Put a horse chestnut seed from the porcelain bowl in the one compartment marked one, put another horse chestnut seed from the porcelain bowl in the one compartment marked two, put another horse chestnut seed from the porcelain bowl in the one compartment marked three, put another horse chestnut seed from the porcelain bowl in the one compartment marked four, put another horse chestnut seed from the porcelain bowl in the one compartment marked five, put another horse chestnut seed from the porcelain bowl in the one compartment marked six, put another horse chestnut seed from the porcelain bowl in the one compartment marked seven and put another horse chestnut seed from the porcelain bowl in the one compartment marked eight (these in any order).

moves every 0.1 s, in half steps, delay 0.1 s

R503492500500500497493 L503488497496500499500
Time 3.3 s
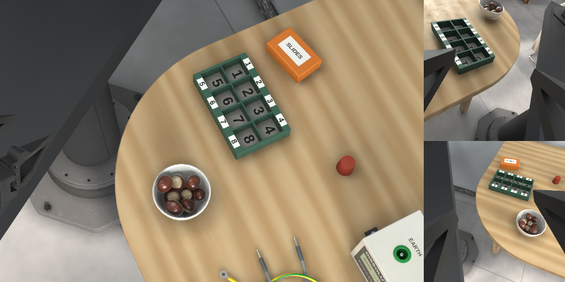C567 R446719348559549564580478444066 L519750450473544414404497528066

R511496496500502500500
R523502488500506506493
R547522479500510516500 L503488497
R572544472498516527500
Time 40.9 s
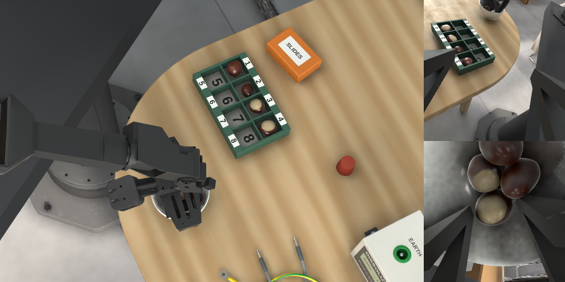C567 R490796348483598506527511404037 L519750450473543414404497528066

R503494505500498497493
hold
R503494505500498497493
hold
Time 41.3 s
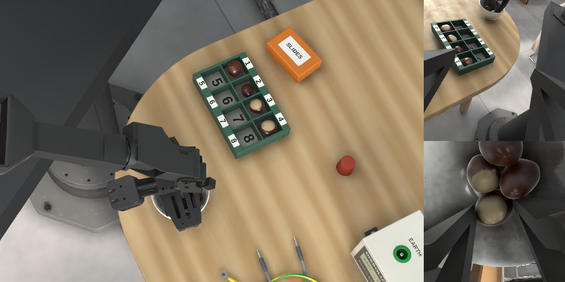C567 R490796348483598506527511404030 L519750450473543414404497528066

R502494504500500497493
R502494504500500497504
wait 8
R512468505500500494500
R520440504501498490500
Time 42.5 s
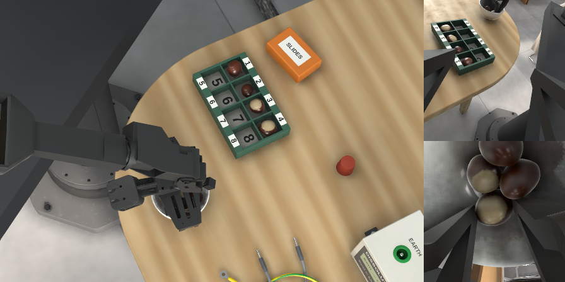C567 R490796348483598506527511404030 L519750450473543414404497528066

R516410503505496485500
R516382506510492477500
R519382521514486468500
R520398541518482463500
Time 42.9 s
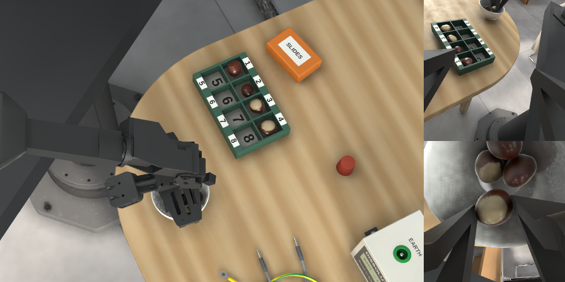C567 R490787349487599508530512405030 L519750450473543414404497528066

R525432566521480457500
R530456591523478454500
R531474611526474451500
R532482619526474451500
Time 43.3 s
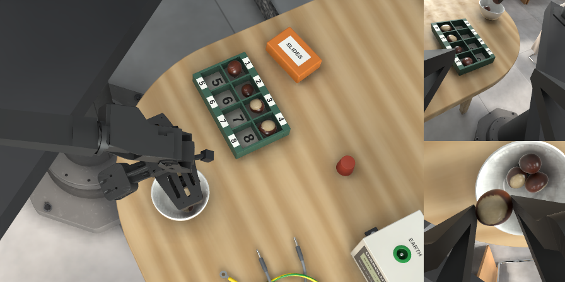C567 R494780358505598518542515411030 L519750450473543414404497528066

R533494618526476451500
R533502618526478454500
R538498619526478454500
R542494620526478454500
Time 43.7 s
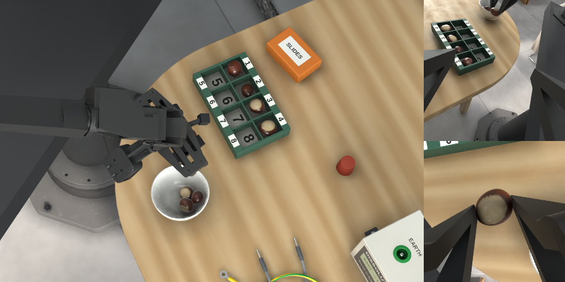C567 R498782376524591533558514420030 L519750450473543414404497528066

R541496622527476452500
R539498620529478454500
R533506612528480458500
R527514597526486464500
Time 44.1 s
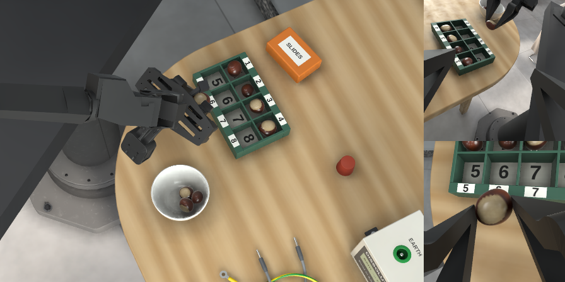C567 R504783394539577550573507432030 L519750450473543414404497528066

R520514575521490473500
R513510553516496482500
R510502532
R506494518
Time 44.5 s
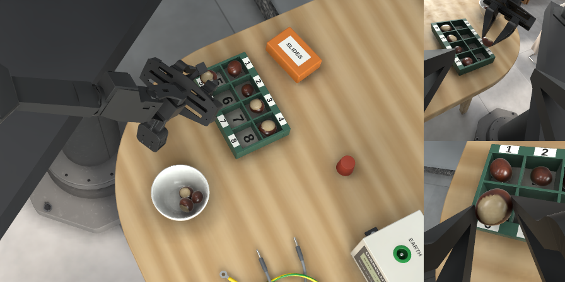C567 R507786405545566560579502438030 L519750450473543414404497528066

hold
R503488508503500497500
hold
R502488507
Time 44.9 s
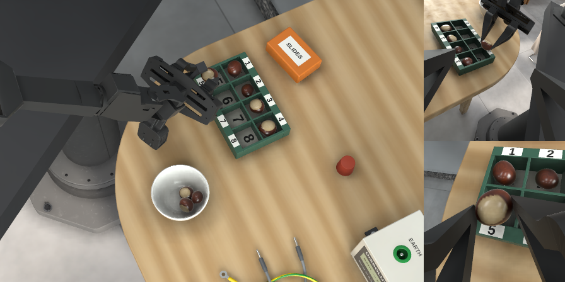C567 R507787406546565560578503437030 L519750450473543414404497528066

R503486508
R514484517505498491500
R523482525508498488500
R527488531509498489500
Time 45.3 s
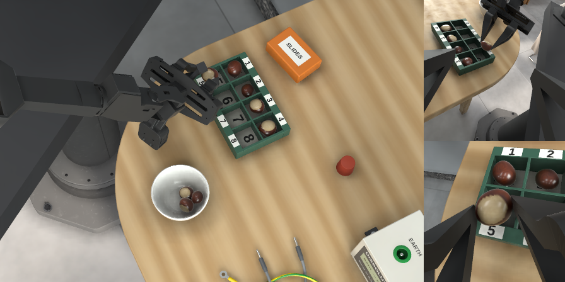C567 R508788407547564561578502438030 L519750450473543414404497528066

R522492529
R515496523505498497500
R508494518
R508488515501498498500
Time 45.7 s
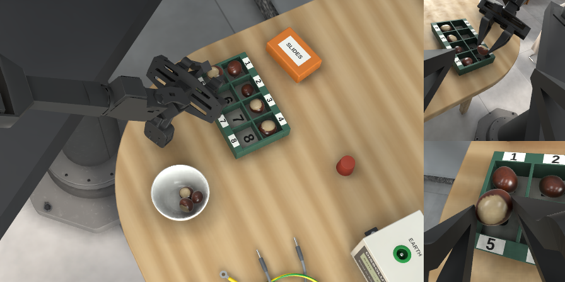C567 R510790409547562562578503438030 L519750450473543414404497528066

R508484512
hold
hold
R508480512502498494510
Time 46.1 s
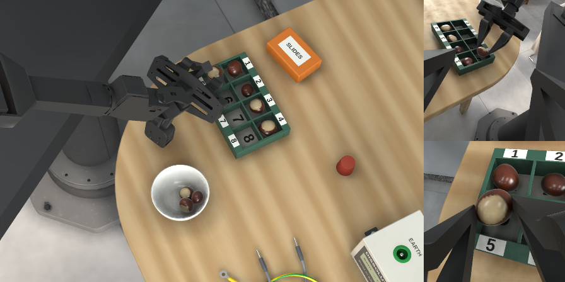C567 R510790409546563562579503438030 L519750450473543414404497528066

R508480512504498495503
hold
hold
hold
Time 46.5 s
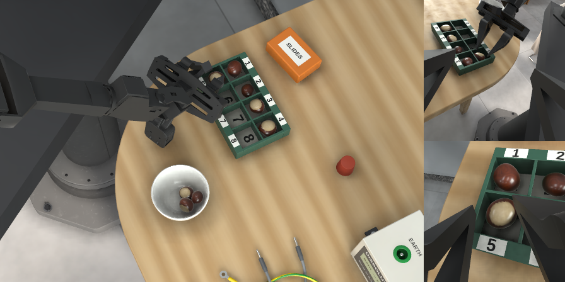C567 R509791409546563562579504438033 L519750450473543414404497528066

R509478511502500494500
hold
hold
hold
R512448513504498493500
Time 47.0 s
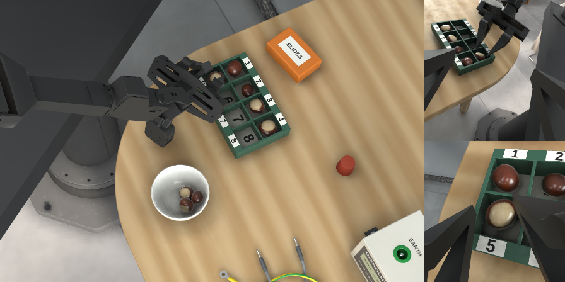C567 R510790409547563562578504438033 L519750450473543414404497528066

R515418513503498490500
R511394491494498495500
R504378461483498499500
R492400417468498504500
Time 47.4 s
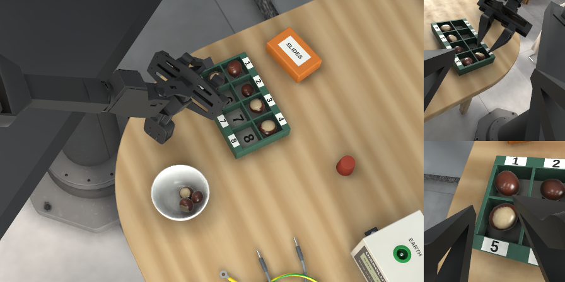C567 R509784409544566561578505437033 L519750450473543414404497528066

R482432374459496507500
R478456347454496508500
R472470336454498511519
R470470338456498512500
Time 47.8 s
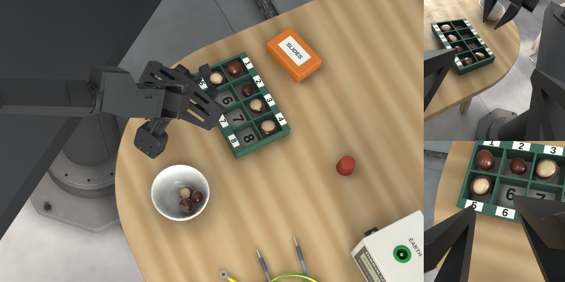C567 R504779389537582544579498438038 L519750450473543414404497528066

R471468343457498510500
R472470345458498512500
R474476346458500512500
R478484360462500510500
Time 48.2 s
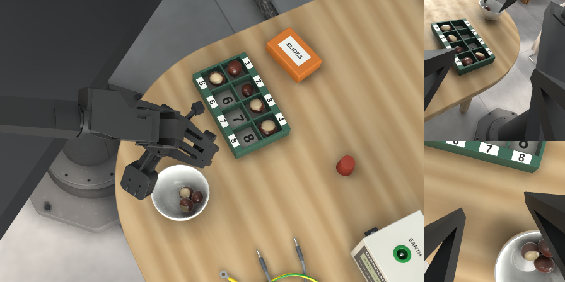C567 R499779365527593524580492441052 L519750450473543414404497528066

R481488378467500508500
R487488407475500505500
R492484435483500501500
R498480459
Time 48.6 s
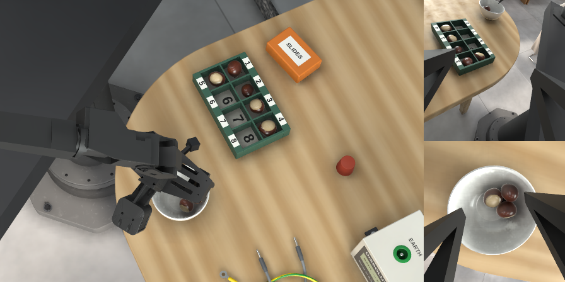C567 R496781349521597510582488443052 L519750450473543414404497528066

hold
hold
R505476494498500493500
hold
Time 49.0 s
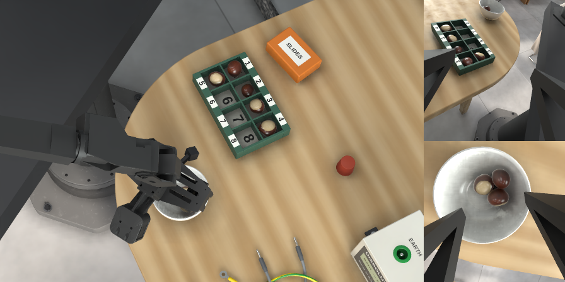C567 R495782346520598508581488443052 L519750450473543414404497528066

R505474497
R507476498498500493493
R507494498491494495500
R507516498479488497500
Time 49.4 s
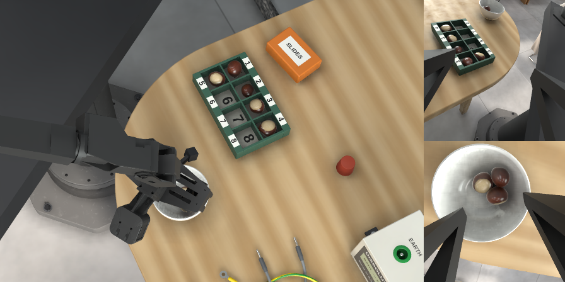C567 R495782346520598506582487444045 L519750450473543414404497528066

R507540498467482498493
R507558498460478500500
R508558499469480500496
R510552501
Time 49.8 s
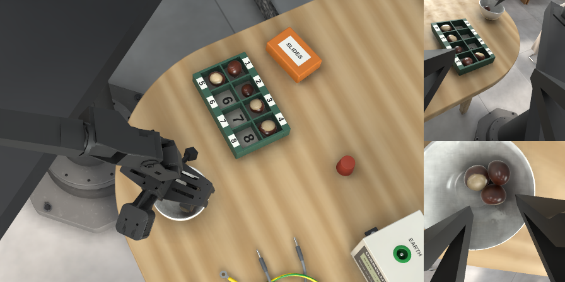C567 R496790345519598491587479455034 L519750450473543414404497528066

R510540501
R507526501
R506512502
hold
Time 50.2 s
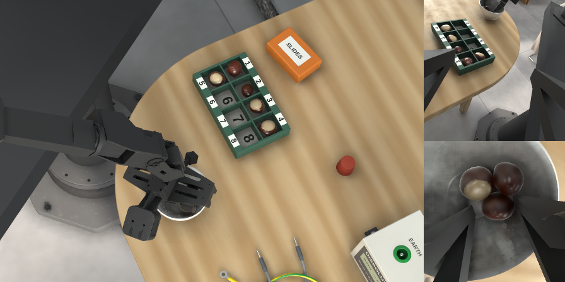C567 R496796344519597488588477458034 L519750450473543414404497528066

hold
hold
R505494504500500497493
hold
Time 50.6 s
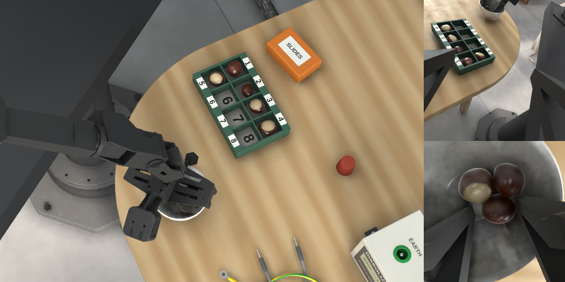C567 R496796344519597488588477458030 L519750450473543414404497528066

R505494504500500497493
R505494504500500497493
hold
hold
R505494504500498497493
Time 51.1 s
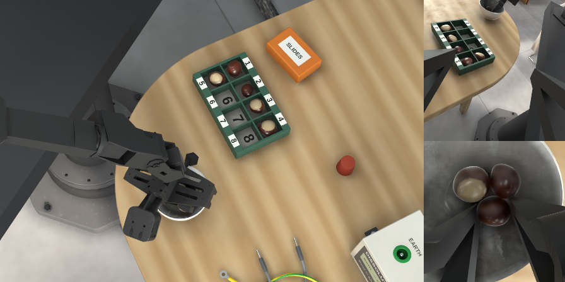C567 R496796344519597488588477458024 L519750450473543414404497528066

R505494504500498497504
hold
hold
hold
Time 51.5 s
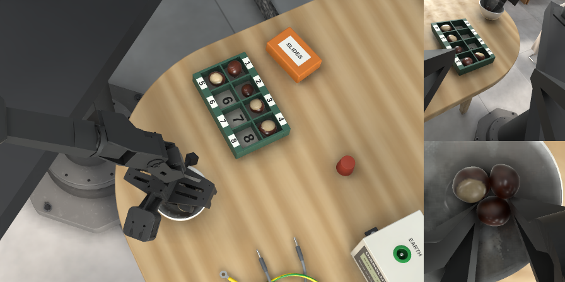C567 R497796344520597488588477458024 L519750450473543414404497528066

hold
R513466506500498494500
R519438508502496491500
R519400506509496492500
R523370510519494490500
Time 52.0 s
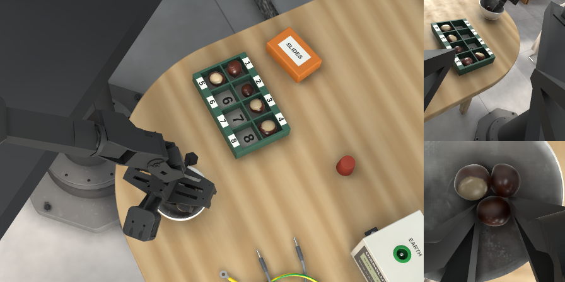C567 R496794345519598489589478459024 L519750450473543414404497528066

R526380538529494493500
R531410571535492499500
R540444613538490498500
R548466641538488498500
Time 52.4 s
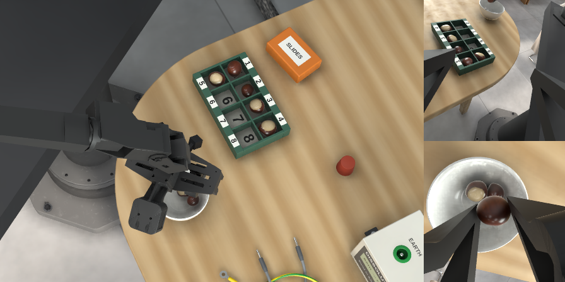C567 R499781352518598505590486460024 L519750450473543414404497528066

R548488659537488500500
R548494662537488500500
R549494658537488500500
R552494652535488499500
